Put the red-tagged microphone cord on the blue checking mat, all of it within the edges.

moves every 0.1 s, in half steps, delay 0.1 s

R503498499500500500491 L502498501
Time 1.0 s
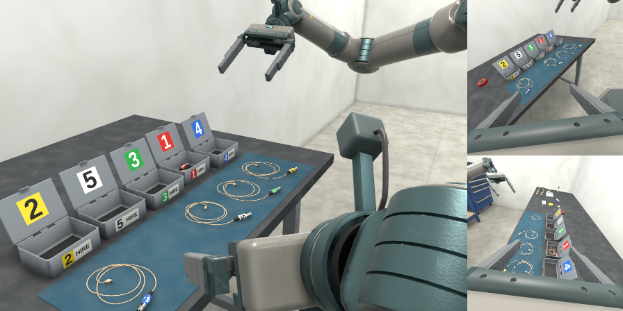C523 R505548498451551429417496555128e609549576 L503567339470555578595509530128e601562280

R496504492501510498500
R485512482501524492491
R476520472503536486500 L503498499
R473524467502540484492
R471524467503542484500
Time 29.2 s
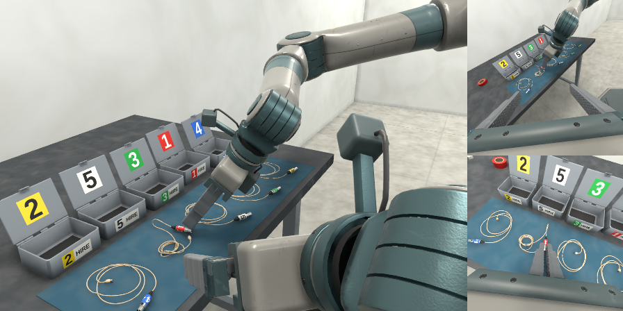C523 R477601409445582516528501596006e539534479 L503567339470555578595509530128e601562280

hold
hold
hold
hold
hold
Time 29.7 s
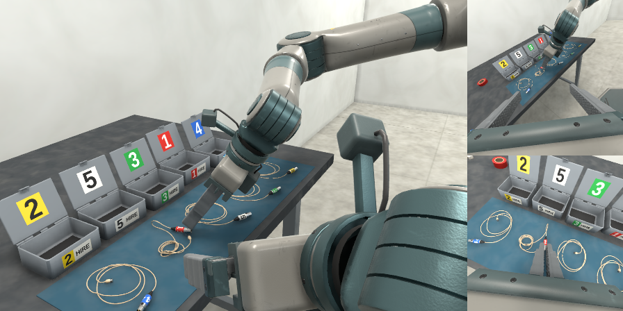C523 R477601409445582516528501596006e539534479 L503567339470555578595509530128e601562280

hold
hold
R509470499500500500511
R516440497500500500540
R520406497500500500540
R522394497500500500540
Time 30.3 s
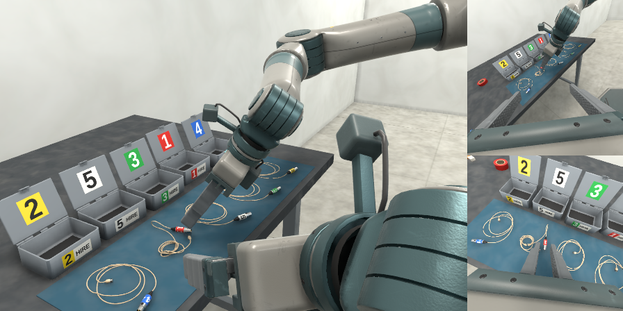C523 R478595409444582516528501596051e539530480 L503567339470555578595509530128e601562280

R522384497500502500538
R523388495
R518420498e496448494
Re498474493
hold
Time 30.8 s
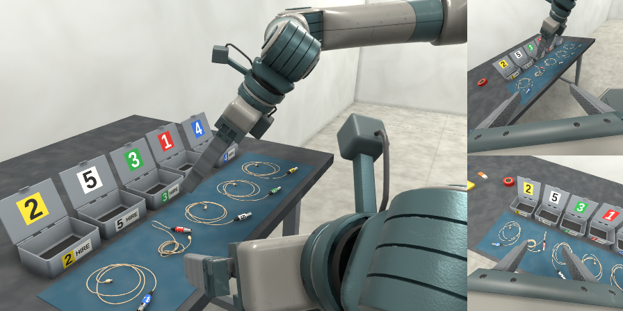C523 R482573407444582516528501596089e537518480 L503567339470555578595509530128e601562280

hold
hold
hold
hold
hold
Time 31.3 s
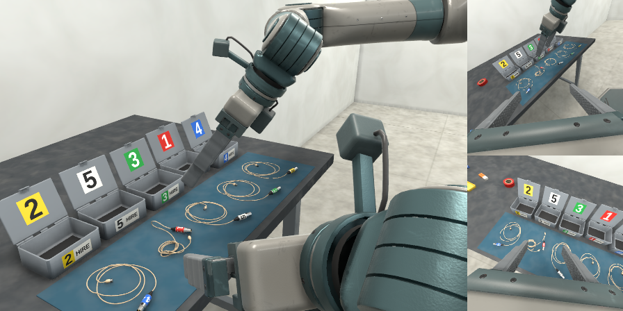C523 R482573407445582516529500596089e537518480 L503567339470555578595509530128e601562280

hold
hold
hold
hold
hold
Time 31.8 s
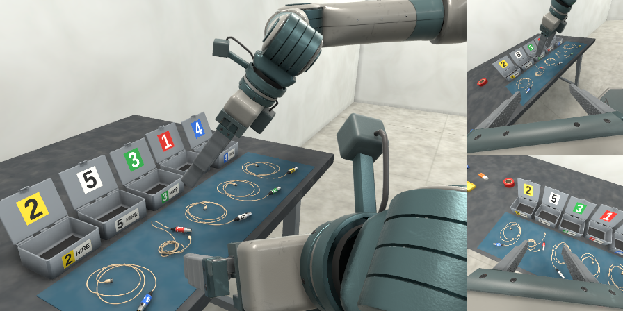C523 R482573407445582516529500596089e537518480 L503567339470555578595509530128e601562280

done
